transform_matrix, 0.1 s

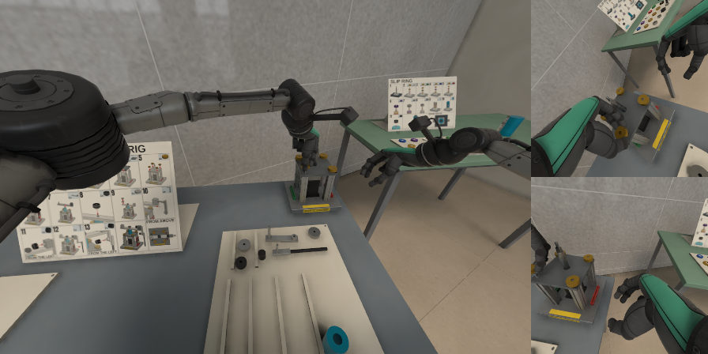R 668 -248 894, -1 50 -87, 100 0 -2, 36, tips 14 21 125, 24 72 125, 6 72 125, -10 40 66, -22 39 60. L 664 -58 936, -1 0 -100, -94 35 1, 16, tips 15 -29 125, 23 -59 125, 6 -62 125, -10 -43 56, -22 -42 51. Base. Head 6 21. Camera 204 10 1207, 81 10 -57, 10 -99 -3
right matrix: 0.009 1.000 -0.015 0.668 0.868 0.000 0.497 -0.248 0.497 -0.017 -0.868 0.894; gripper: 0.036; thumb: 0.014 0.021 0.125; index: 0.024 0.072 0.125; middle: 0.006 0.072 0.125; ring: -0.010 0.040 0.066; little: -0.022 0.039 0.060
left matrix: -0.353 -0.936 -0.013 0.664 -0.936 0.353 0.001 -0.058 0.004 0.013 -1.000 0.936; gripper: 0.016; thumb: 0.015 -0.029 0.125; index: 0.023 -0.059 0.125; middle: 0.006 -0.062 0.125; ring: -0.010 -0.043 0.056; little: -0.022 -0.042 0.051
base: 0.000 0.000 0.000
head: 0.107 0.362

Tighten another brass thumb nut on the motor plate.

right matrix: 0.008 1.000 -0.014 0.668 0.868 0.000 0.497 -0.248 0.497 -0.017 -0.868 0.894; index: 0.024 0.072 0.126; middle: 0.007 0.073 0.125; little: -0.021 0.039 0.060
left matrix: -0.353 -0.936 -0.006 0.666 -0.936 0.353 0.010 -0.059 -0.007 0.009 -1.000 0.934; gripper: 0.001; thumb: 0.015 -0.041 0.122; index: 0.023 -0.055 0.124; middle: 0.006 -0.054 0.122; ring: -0.010 -0.044 0.055; little: -0.021 -0.041 0.051
